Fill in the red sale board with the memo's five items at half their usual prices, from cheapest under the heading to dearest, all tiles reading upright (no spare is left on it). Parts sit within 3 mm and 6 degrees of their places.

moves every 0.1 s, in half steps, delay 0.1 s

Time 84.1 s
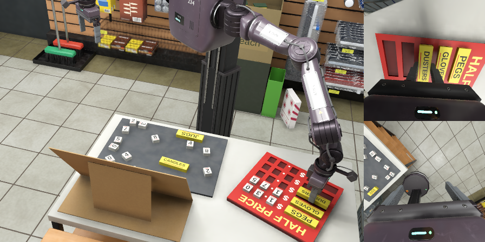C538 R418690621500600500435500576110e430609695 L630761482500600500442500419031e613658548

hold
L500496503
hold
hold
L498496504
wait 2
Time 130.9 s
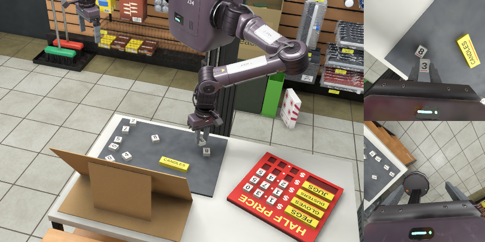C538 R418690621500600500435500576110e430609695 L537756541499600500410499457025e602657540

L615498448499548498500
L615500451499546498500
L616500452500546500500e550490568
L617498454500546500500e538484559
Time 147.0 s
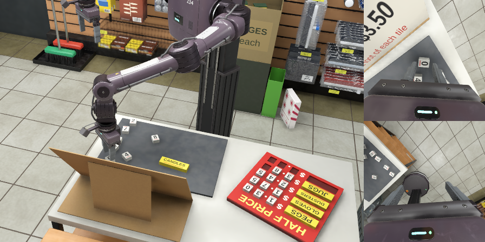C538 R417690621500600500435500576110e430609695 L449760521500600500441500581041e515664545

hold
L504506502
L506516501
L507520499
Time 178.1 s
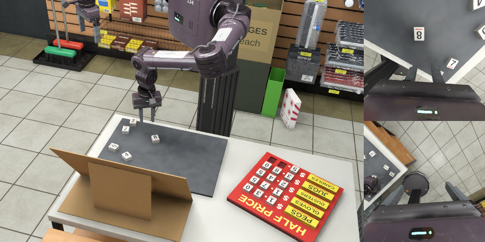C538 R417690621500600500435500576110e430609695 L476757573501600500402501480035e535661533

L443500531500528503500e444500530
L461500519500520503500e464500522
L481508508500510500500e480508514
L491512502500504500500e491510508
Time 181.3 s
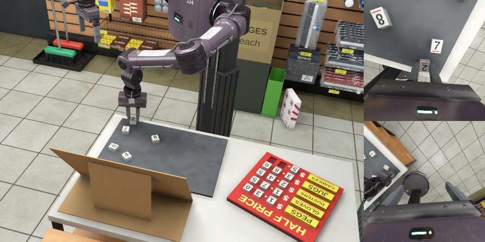C538 R417690621500600500435500576110e430609695 L464762579500600499400500500025e520663541

L546472478500476500500
L570484466503464500500
L595492452503454500500e595494459
L611498440500446500500
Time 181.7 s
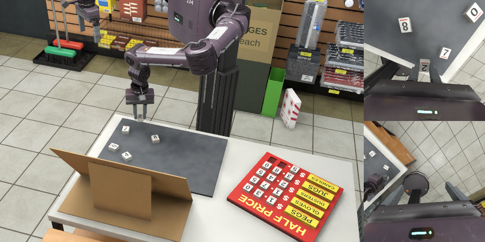C538 R417690621500600500435500576110e430609695 L474756574500600500402500482025e531660535

L615500435500442500500
L615500435500440500500
L615500438499440498500
L616500440500442497500
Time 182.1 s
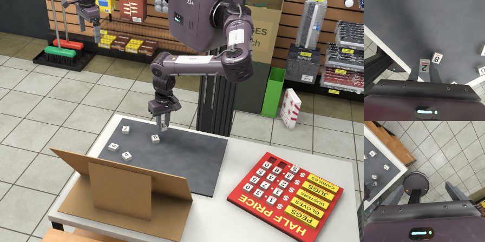C538 R418690621500600500435500576110e430609695 L499755560499600500419499442025e560660528

L615500442502442499500
L618500445500440500500
L619498450499442498500
L621498456499442498500
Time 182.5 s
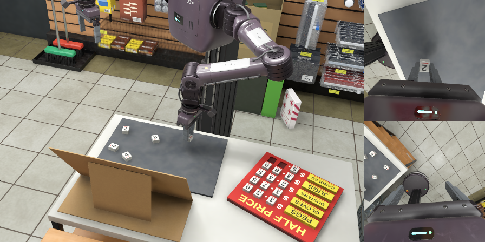C538 R418690621500600500435500576110e430609695 L525756546499600500453500412025e592659535

L622500463500440500500
L623500467500440500500e597492591
L625498470500442500500e585494598
L626498475499442498500e568496597
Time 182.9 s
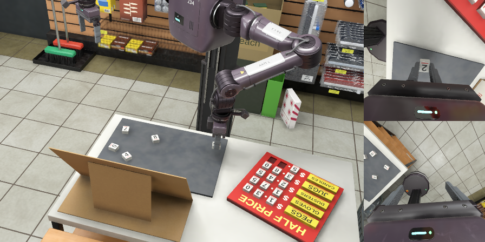C538 R418690621500600500435500576110e430609694 L552756537499600500498500400025e618657553

L627500479499440498500e554494592
L629500481500440500500e544494586
L629498481500442500500e531494576
L626498480500444500500e519498559
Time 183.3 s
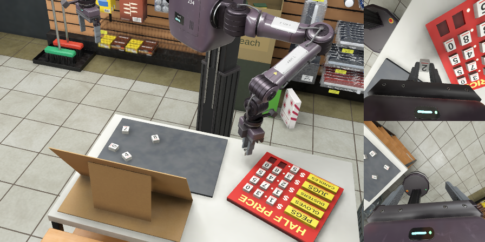C538 R418690621500600500435500576110e430609694 L584756531499600500548500412025e633655580

L610498480499448498500e512500544
L591500482499456498500
L565506488500470500500
L542514492500480500500
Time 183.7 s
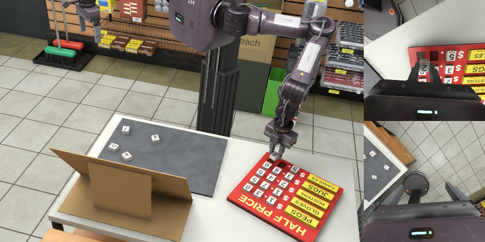C538 R418690621500600500435500576110e430609694 L605756526500600500575500433025e635655586

L525520495500488497500
L512520498
L503514500
L500508503498500501500
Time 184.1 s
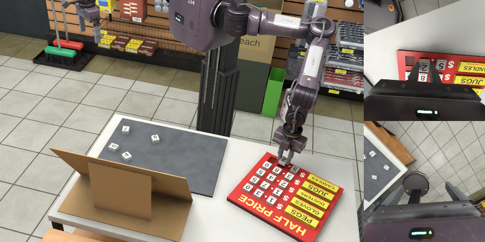C538 R418690621500600500435500576110e430609694 L612760525500600500581500441025e635655585

hold
L500498503
hold
hold
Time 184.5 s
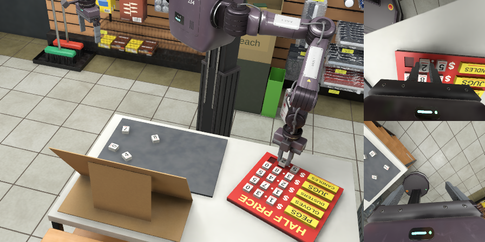C538 R418690621500600500435500576110e430609694 L612761525500600500581500442025e635656585

hold
hold
L498498504
hold
L498498504
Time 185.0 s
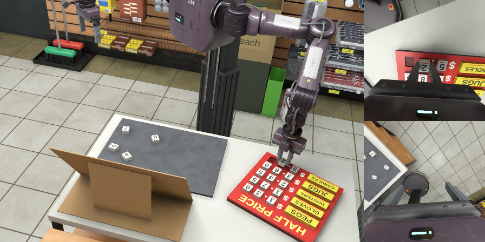C538 R418690621500600500435500576110e430609694 L612761525500600500581500441025e635656585

hold
hold
hold
L503502503
L503506503
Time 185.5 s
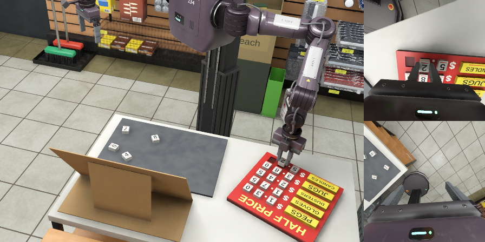C538 R418690621500600500435500576110e430609694 L611762525500600500581500441025e635656585

L500508503
L500508503
L501506502
L501506502
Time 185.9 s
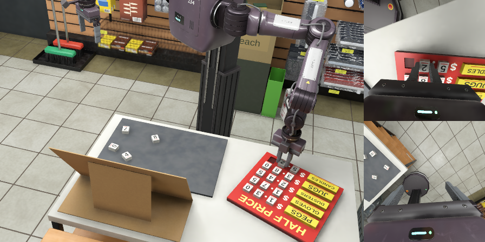C538 R418690621500600500435500576110e430609694 L612764525500600500581500441025e634656584

hold
hold
L500500503500500500510
L500500503500500500506
hold
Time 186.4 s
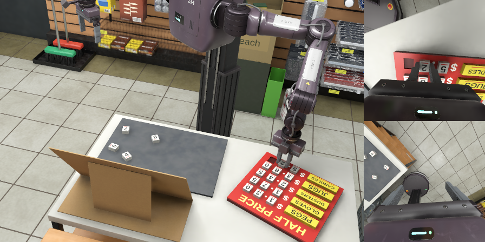C538 R418690621500600500435500576110e430609694 L612764525500600500581500441025e634656584

hold
L500496503
L500482503e502500506
L500470503500500500504e503500513
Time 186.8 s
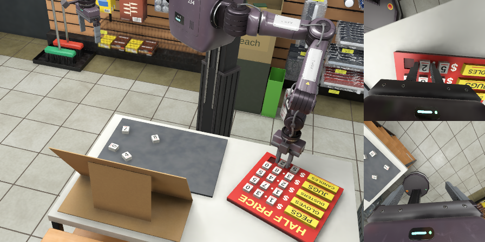C538 R418690621500600500435500576110e430609694 L611763525500600500581500441031e634656585

L490464503500502500500
L473466504500506500500
L448480506500512500500
L421494507500518500500
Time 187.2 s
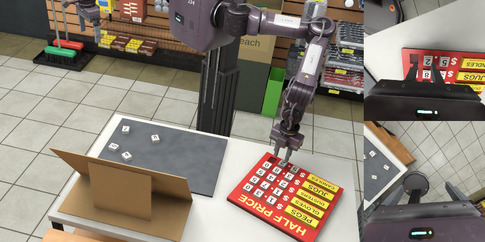C538 R418690621500600500435500576110e430609694 L605757526500600500578500437035e635655585

L395498510500526500500
L376498513500530500500e480510437
L369498513500532500500e470512421
L368498512500532500500e456510407
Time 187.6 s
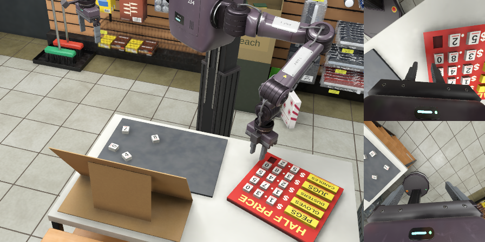C538 R418690621500600500435500576110e430609694 L582757527500600500565500424035e632656576

L369498513500532500500e442506400
L369498513500532500500e427504397
L369498513500532500500
L368498512500530503500
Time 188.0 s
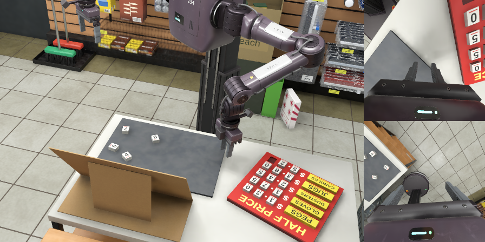C538 R418690621500600500435500576110e430609694 L553757530501600500544500410035e619658554

L368498512500530503500
L366496513500532500500
L368496515500532500500
L369498513500532500500e364494453
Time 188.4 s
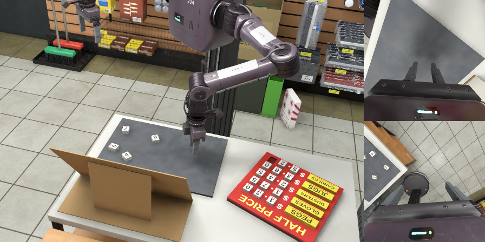C538 R418690621500600500435500576110e430609694 L519757532500600500518500402035e586657532

L368498515498532501500
L368496515498532501500
L369498513501532502500
L369498513501532502500
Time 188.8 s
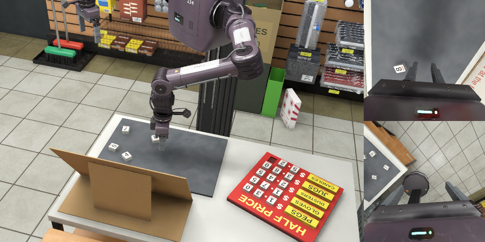C538 R418690621500600500435500576110e430609695 L493757535500600500496500400035e563657528

L369498513498532501500e364500523
L372496514498532501500e370498536
L385496511498528501500e383502543
L408498510498522501500
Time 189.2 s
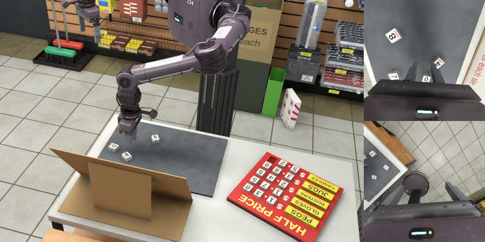C538 R417690621500600500435500576110e430609695 L461757538500600500470500405035e529657535

L434500507498516501500
L457500504500512500500
L478506502
L493512501500502503500
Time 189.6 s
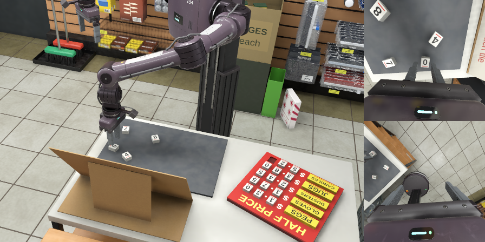C538 R417690621500600500435500576110e430609695 L450757539501600500461500408035e519658541

L500512500
L503508500
hold
hold
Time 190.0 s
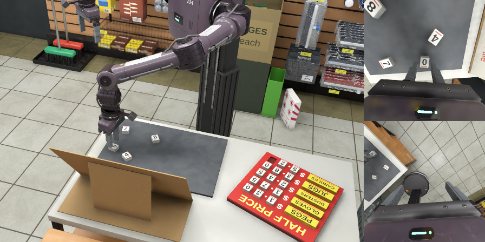C538 R418690621500600500435500576110e430609695 L449760539500600500460500408035e518660542

L503498500
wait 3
L504498499
hold
L506498501
hold
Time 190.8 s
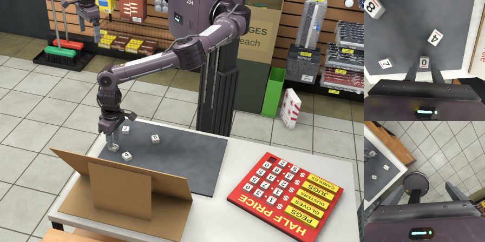C538 R417690621500600500435500576110e430609695 L450760538500600500460500408035e518660542

hold
hold
L501508502
L501516502
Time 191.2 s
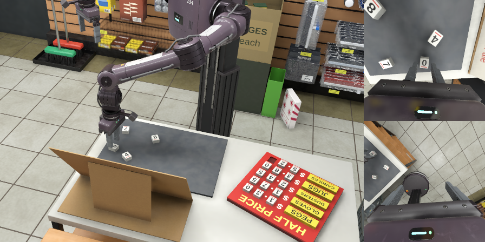C538 R418690621500600500435500576110e430609695 L450760538500600500460500408035e518660542

L503520503
L503518500
L503514500
L501506502500500500483
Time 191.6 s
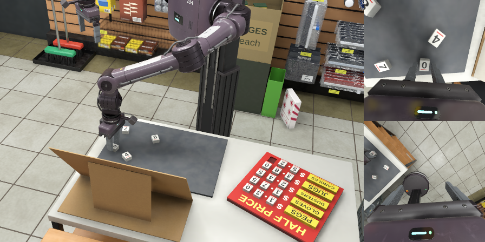C538 R417690621500600500435500576110e430609695 L450764538500600500460500408035e517662543

hold
L504500502
hold
hold
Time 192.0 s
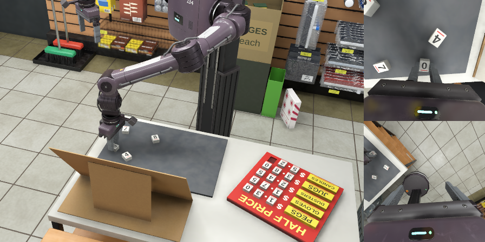C538 R417690621500600500435500576110e430609695 L450765539500600500460500408025e517663543

hold
L503496500
L503484500500500500490
L504470499
L514462501500504500500
L528462500500508500500
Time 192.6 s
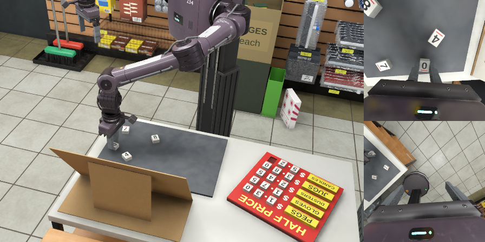C538 R417690621500600500435500576110e430609695 L450761538500600500460500408025e519660541

L553470498500516500500
Re499500493 L578484498500524500500e562476465
L603492494500534500500e584476460
L621496494502540499500e601482462
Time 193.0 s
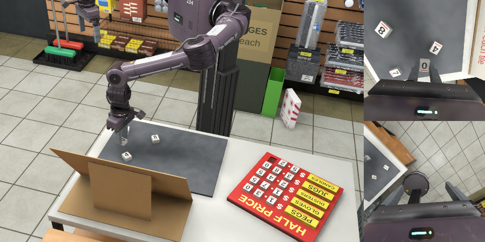C538 R417690621500600500435500576110e430609695 L461756538500600499449499414025e529656536

L627500495502542499500e603484471
L626500496502542499500
L627500495500542500500
L628500496499542498500
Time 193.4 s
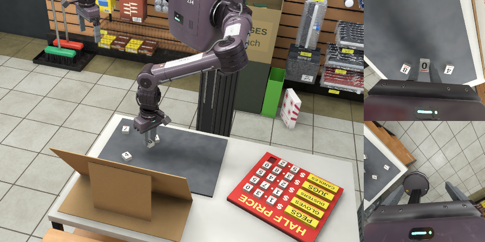C538 R418690621500600500435500576110e430609695 L491755536500600500422500437025e560651528

L624498497500542500500
L626500496502542499500e624518523
L627500495500540497500
L627498495499540498500
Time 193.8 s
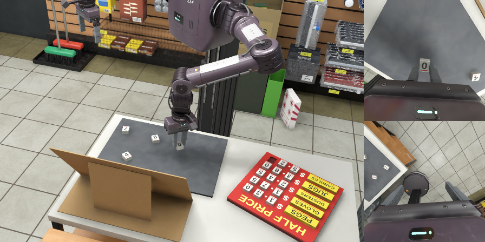C538 R418690621500600500435500576110e430609695 L516756535499600500408500462025e582653531

L624498497500542500500
L625500499500544500500
L626500496500542500500e600516591
L627500498500542497500e587498594
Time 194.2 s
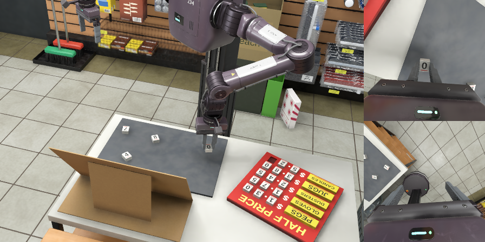C538 R418690621500600500435500576110e430609695 L548756534499600500400499498025e617660553

L626498496499542498500
L623498496499542498500
L626500496500542500500
L624500497500542500500e532484584
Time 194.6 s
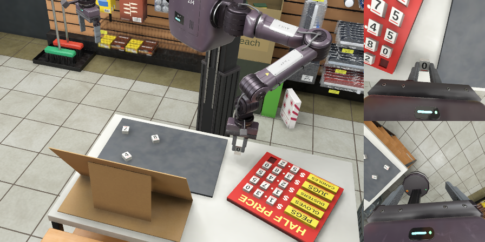C538 R418690621500600500435500576110e430609694 L576755532500600500404500529025e631657575

L608498497499538498500e522484565
L590500499499532498500e511484542
L566508498500522500500e507490528
L544516500500514500500
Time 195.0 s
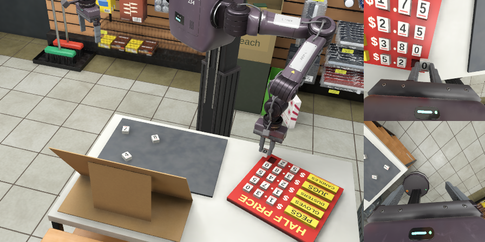C538 R418690621500600500435500576110e430609694 L597756531500600500414500552025e635654585

L524518501500510500500
L511518501
L504514502
L500508503
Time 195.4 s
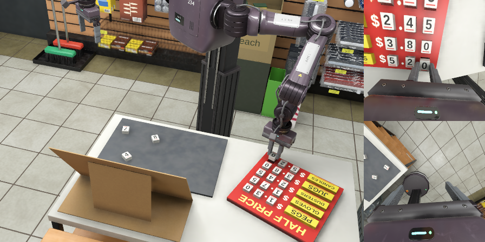C538 R418690621500600500435500576110e430609694 L603760531500600500419499558025e635654586

hold
L500500503
hold
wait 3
L498498504
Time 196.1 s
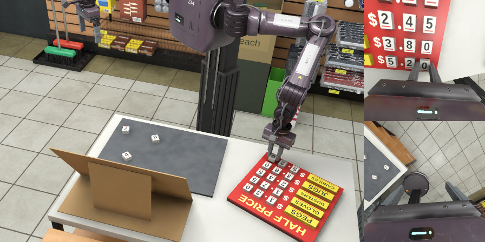C538 R418690621500600500435500576110e430610694 L603761531500600500419500558025e635654586

L497498505
hold
hold
hold
L500502503
